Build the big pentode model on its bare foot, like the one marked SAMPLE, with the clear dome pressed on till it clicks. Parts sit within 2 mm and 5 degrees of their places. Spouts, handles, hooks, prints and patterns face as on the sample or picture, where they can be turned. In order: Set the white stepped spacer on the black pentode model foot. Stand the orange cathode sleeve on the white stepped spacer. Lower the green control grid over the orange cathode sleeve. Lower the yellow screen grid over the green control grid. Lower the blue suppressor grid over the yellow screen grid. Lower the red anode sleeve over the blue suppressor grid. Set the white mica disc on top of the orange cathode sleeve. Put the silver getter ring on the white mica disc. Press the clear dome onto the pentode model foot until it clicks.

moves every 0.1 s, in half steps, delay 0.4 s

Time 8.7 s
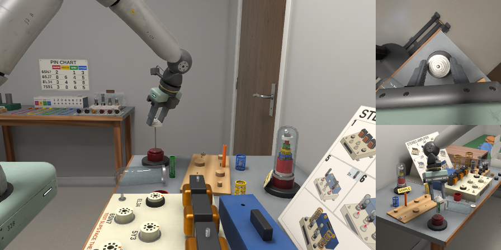C512 R473547461462588528560500580044e438447394

R500530500
R500514500
hold
hold
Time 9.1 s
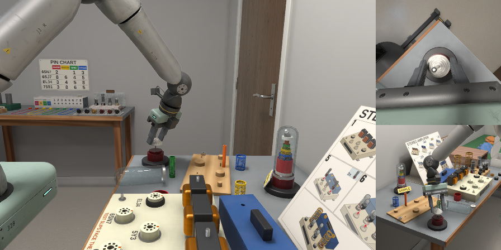C512 R473563461462588528560500580044e444453398

R500502500500500500518
hold
hold
hold
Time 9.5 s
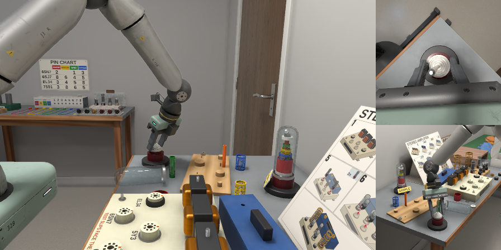C512 R473567461462588528560500580044e446454399

R509494496
R525486486
R549478479
R572472475
